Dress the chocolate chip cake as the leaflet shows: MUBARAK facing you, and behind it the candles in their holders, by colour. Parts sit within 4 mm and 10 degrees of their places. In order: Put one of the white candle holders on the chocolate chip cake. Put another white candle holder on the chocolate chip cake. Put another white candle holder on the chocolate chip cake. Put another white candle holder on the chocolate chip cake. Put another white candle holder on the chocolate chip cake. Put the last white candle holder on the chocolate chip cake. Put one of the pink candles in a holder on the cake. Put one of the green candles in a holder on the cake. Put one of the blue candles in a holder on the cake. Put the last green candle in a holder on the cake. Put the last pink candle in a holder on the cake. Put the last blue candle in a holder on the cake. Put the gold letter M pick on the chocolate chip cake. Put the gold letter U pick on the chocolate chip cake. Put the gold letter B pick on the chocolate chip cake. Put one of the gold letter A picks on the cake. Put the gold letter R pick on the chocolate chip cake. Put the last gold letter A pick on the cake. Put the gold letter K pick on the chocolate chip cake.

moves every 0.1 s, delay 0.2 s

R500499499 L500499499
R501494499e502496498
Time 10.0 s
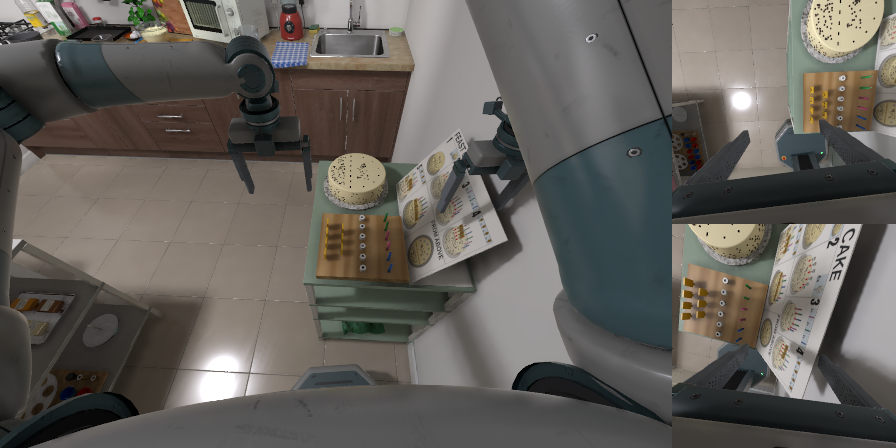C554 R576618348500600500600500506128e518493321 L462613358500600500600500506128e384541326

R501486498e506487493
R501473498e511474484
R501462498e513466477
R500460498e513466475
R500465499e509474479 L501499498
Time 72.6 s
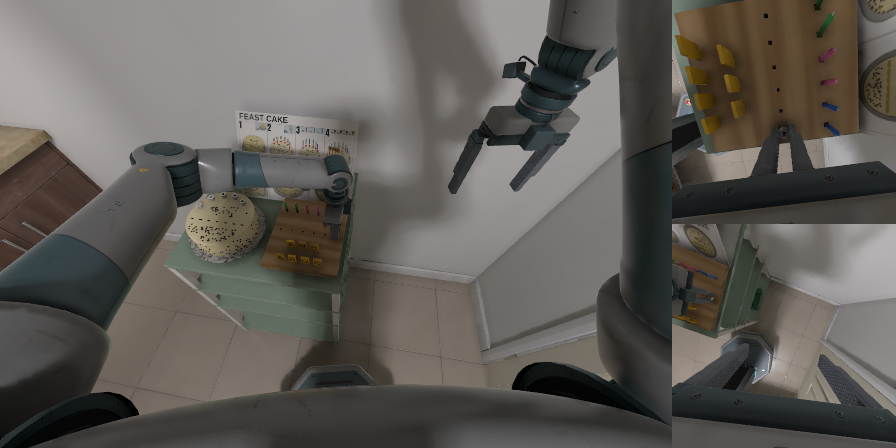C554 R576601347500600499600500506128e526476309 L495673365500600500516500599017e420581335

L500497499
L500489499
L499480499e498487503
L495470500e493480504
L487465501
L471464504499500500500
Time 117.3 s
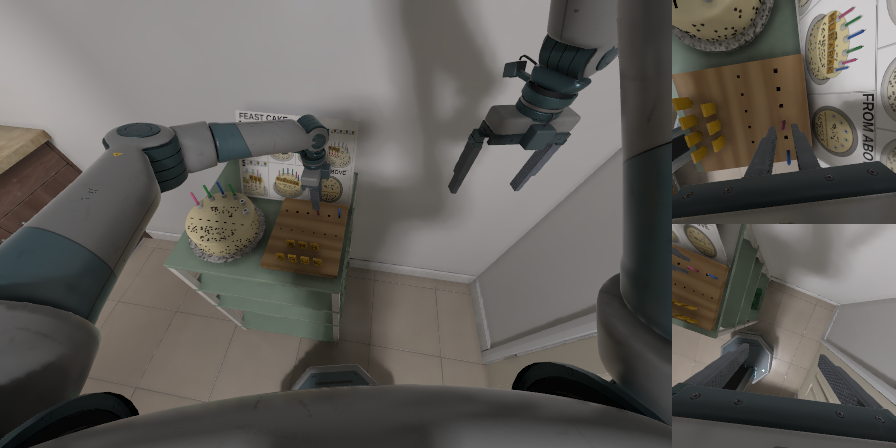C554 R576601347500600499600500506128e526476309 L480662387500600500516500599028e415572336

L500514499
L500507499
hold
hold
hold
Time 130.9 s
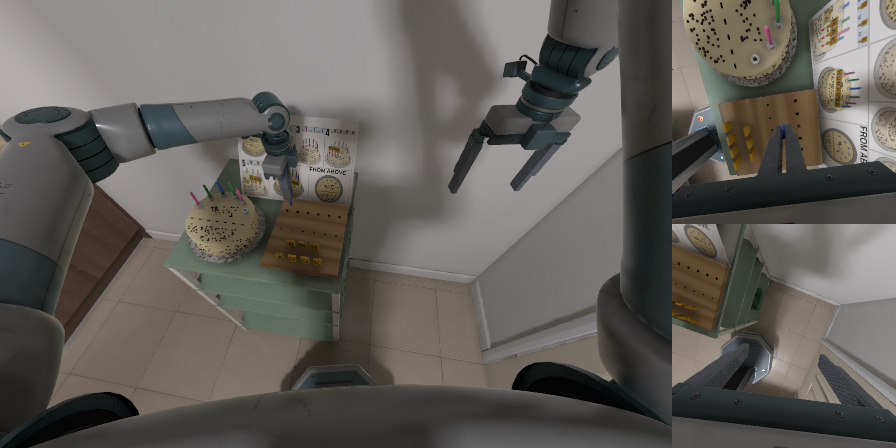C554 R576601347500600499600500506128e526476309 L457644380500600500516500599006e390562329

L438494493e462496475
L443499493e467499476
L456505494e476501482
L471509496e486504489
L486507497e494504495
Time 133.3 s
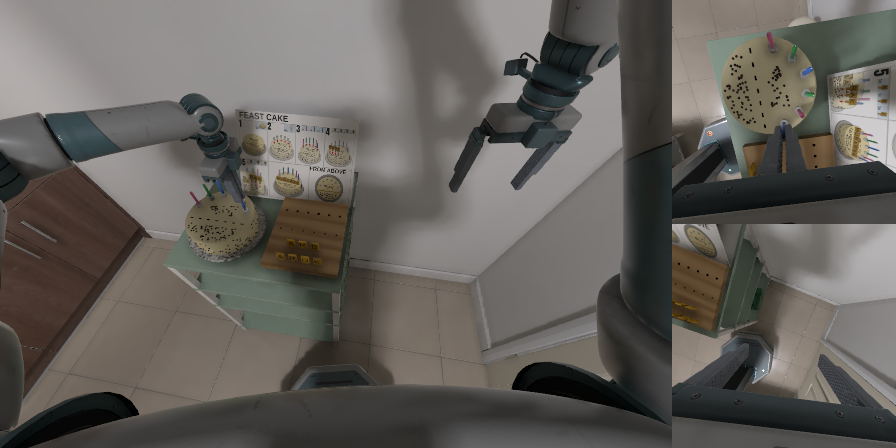C554 R576600347500600499600500506128e526476309 L423644377500600500516500599006e367559315

L501505499
L501505499
L501504499
L501504499
L501505499
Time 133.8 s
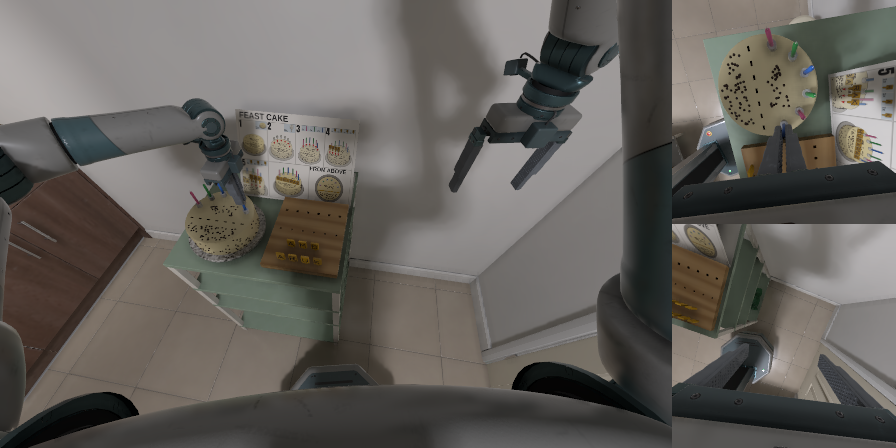C554 R576600347500600499600500506128e526476309 L423646377500600500516500599006e368561315

L501505499
hold
hold
L501501499500500500522
hold
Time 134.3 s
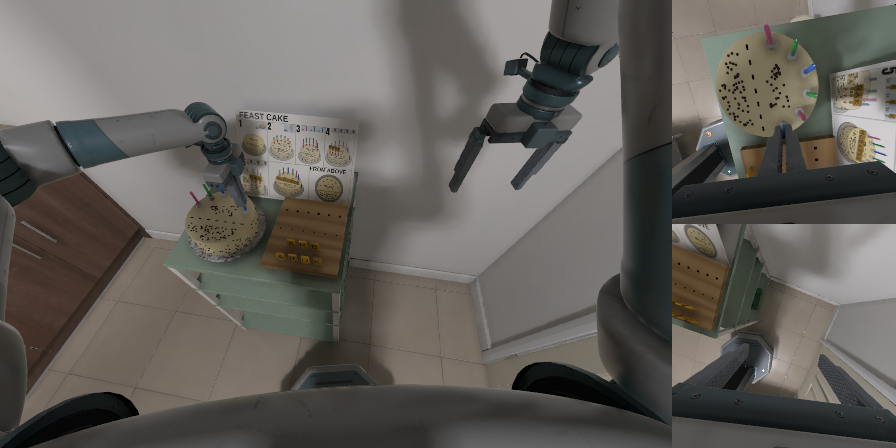C554 R576600347500600499600500506128e526476309 L423648377500600500516500599006e368562315

hold
hold
L500496498
L500488498
L501479498
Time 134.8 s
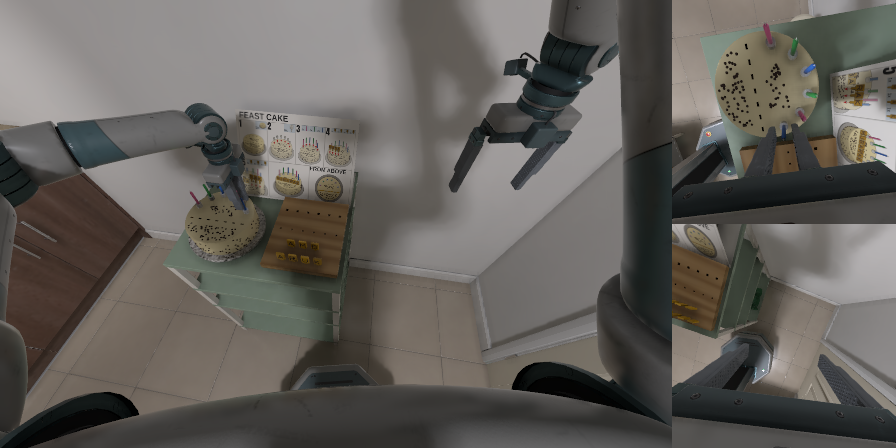C554 R576600347500600499600500506128e526476309 L423649377500600500516500599028e368562315

L504472497
L510470494
L523477488
L537488480e512493510
L550501474
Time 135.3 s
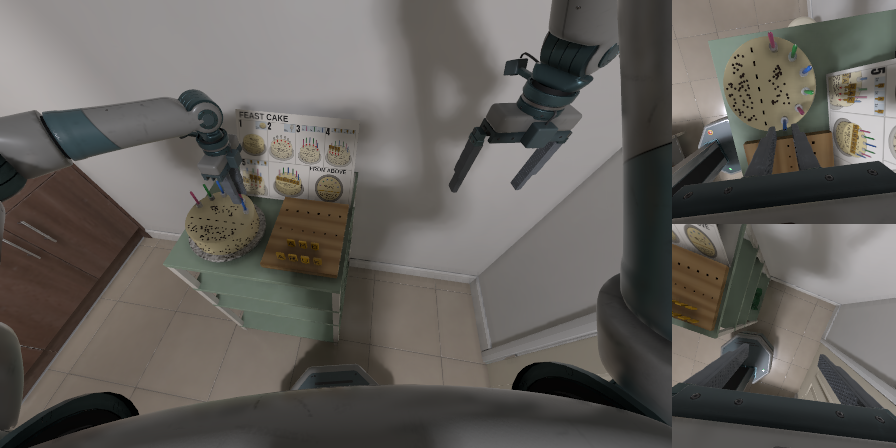C554 R576600347500600499600500506128e526476309 L425640376500600500516500599028e367559315

L556510470
L558517468
L557521469
L556524469
L555527470e532519518
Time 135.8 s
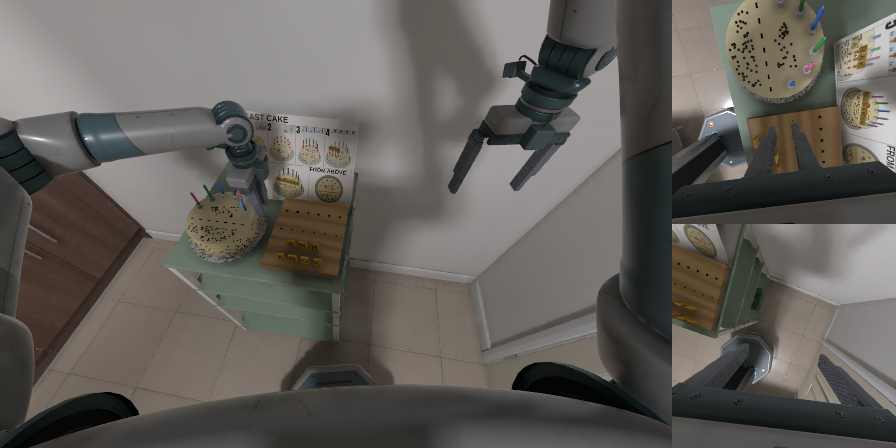C554 R576601347500600499600500506128e526476309 L445643365499600500516500599028e373560320

L551531472
L545532475
L533530481
L521524488501500499500
L510515493
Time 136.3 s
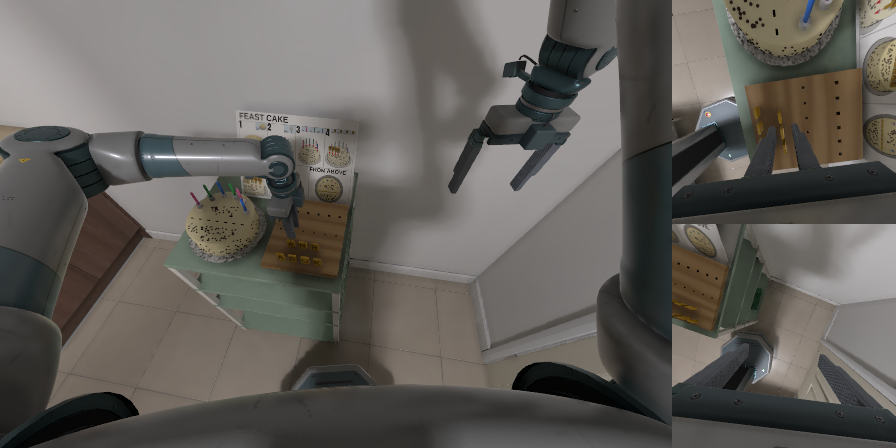C554 R576601347500600499600500506128e526476309 L466656354499600500516500599028e387568327

hold
hold
hold
hold
hold
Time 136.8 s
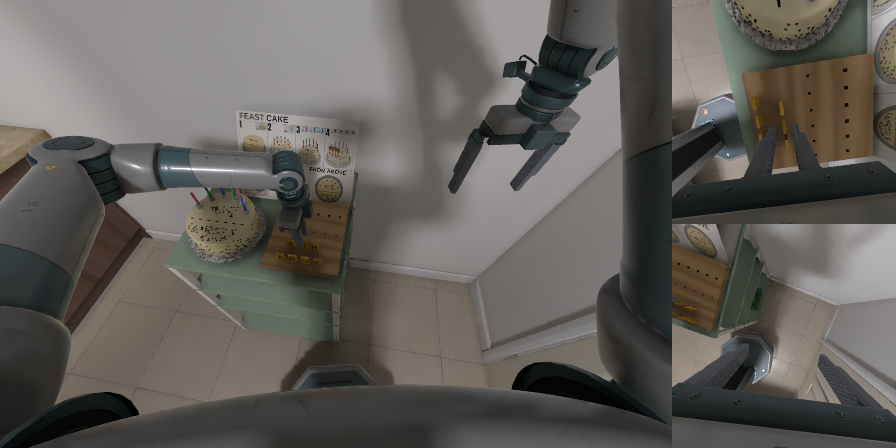C554 R576601347500600499600500506128e526476309 L470661352500600501516499599028e391573328

hold
hold
L499499500
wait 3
L501509499
L501518498
L501524498
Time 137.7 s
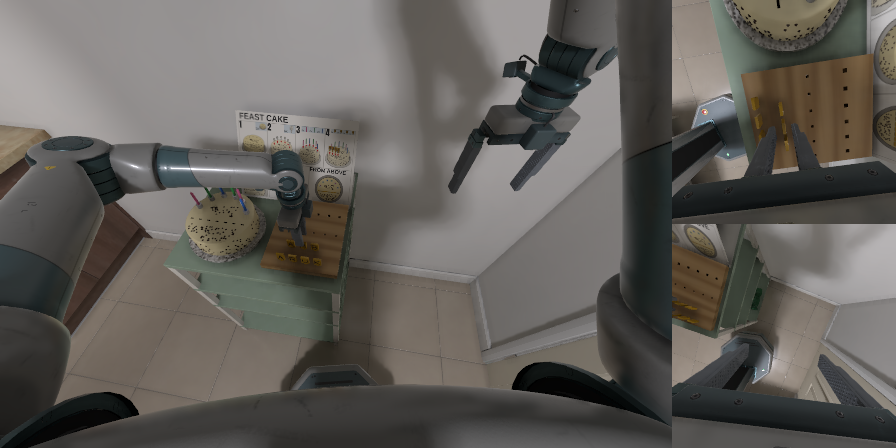C554 R576601347500600499600500506128e526476309 L470661352500600500516499599028e391573328

L500522499e506511500
L500515499e504507500
hold
hold
hold
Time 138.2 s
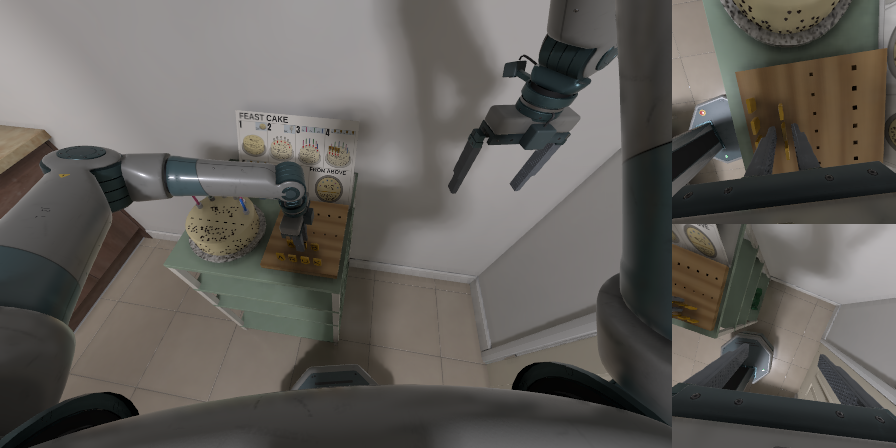C554 R576601347500600499600500506128e526476309 L470669352500600500516500599028e392577328

hold
L500499499500500500472
hold
hold
hold
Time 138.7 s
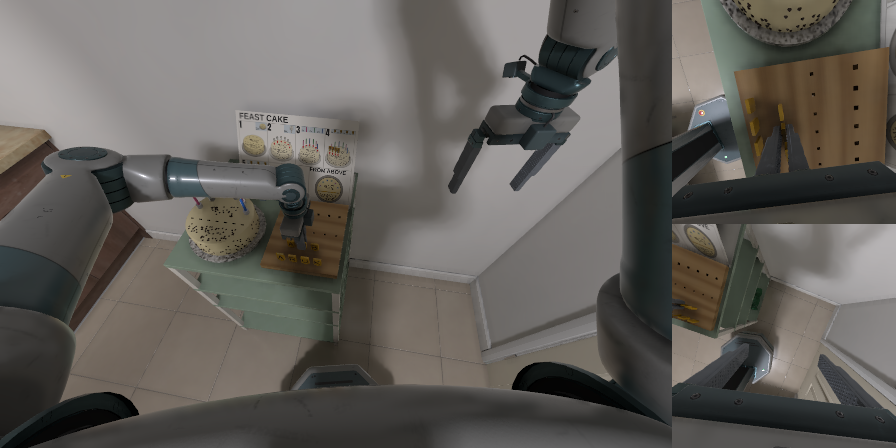C554 R576601347500600499600500506128e526476309 L470670352500600500516500599005e392578328

L501494499
L501485499
L500472499
L499460499
L494450500
L486442502e486464499
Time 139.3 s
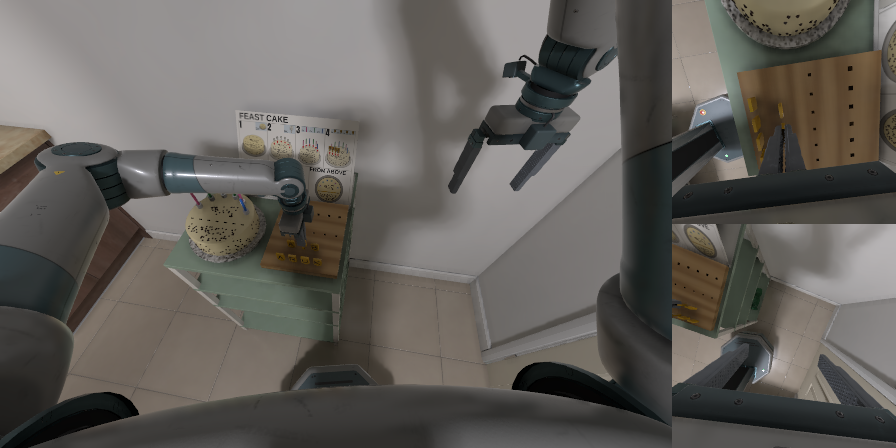C554 R576601347500600499600500506128e526476309 L470664352500600501516499599005e391576328

L475442504e478462494
L465445507
L453454509
L445463511
L440473512
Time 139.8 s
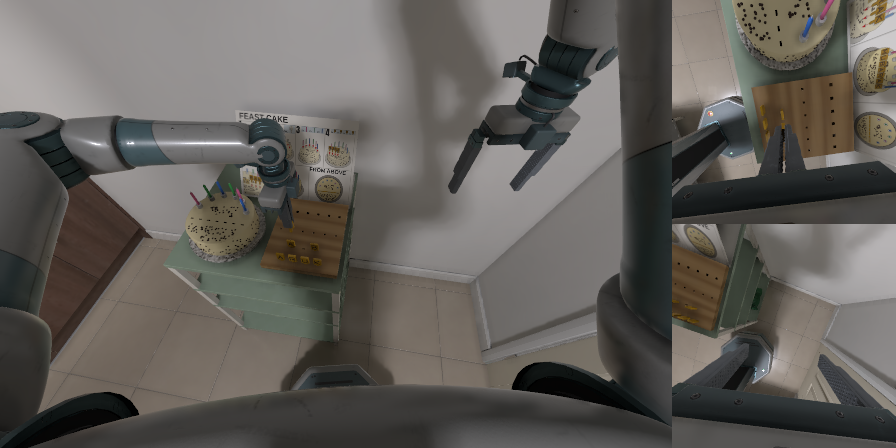C554 R576601347500600499600500506128e526476309 L461642354500600501516499599005e383562326

L437482513e462486472
L436489513
L435494513
L434499513
L434503514500500501500
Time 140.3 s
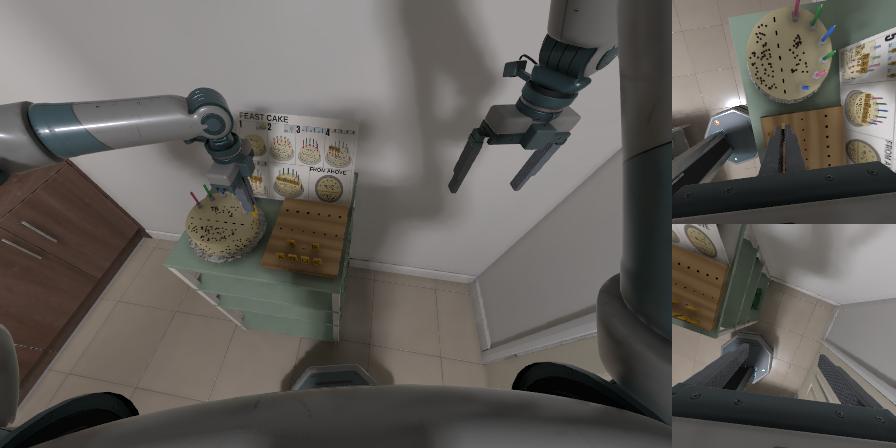C554 R576601347500600499600500506128e526476309 L436632360501600500516500599005e367554314

L434507513
L435509514e480504477
L436513513e484504481
L437516513e486505482
L440520512e490508487
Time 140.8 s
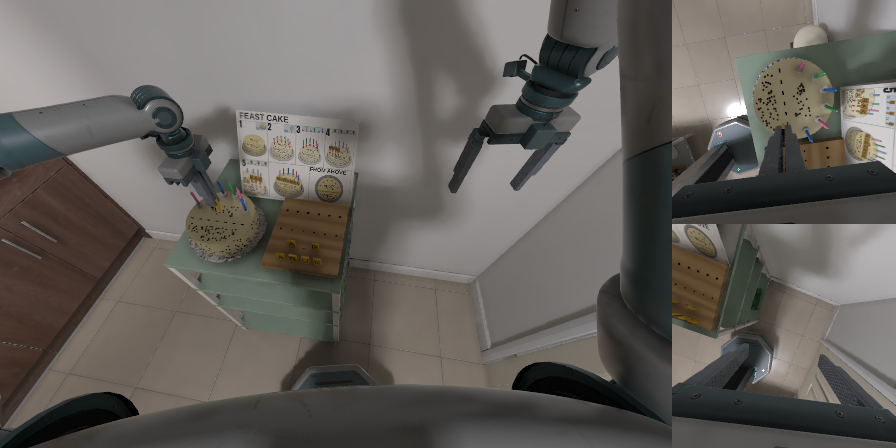C554 R576601348500600500600500506128e527476309 L408635366501600500516500599005e354555302

L444522511
L454523509
L467521506
L481516504
hold
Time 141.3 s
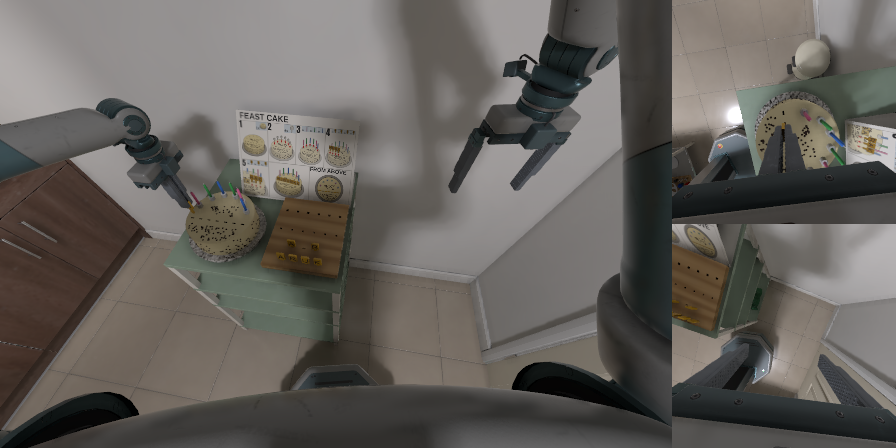C554 R577600348500600500600500506128e527476309 L384644371501600500516500599005e349558295

hold
hold
hold
hold
hold
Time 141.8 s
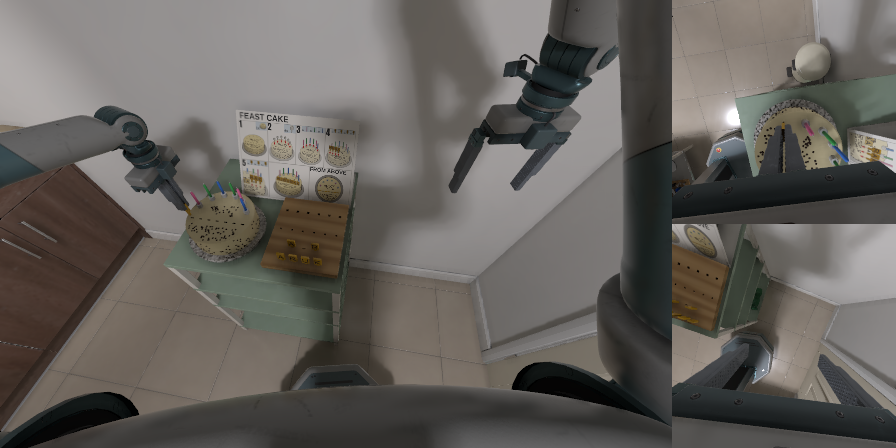C554 R577600348500600499600500506128e527476309 L381647372500600500516500599005e349560295

hold
hold
L502498499
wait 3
L502499498
L501501498
L501503498
L501505498
L501505498
L501506499
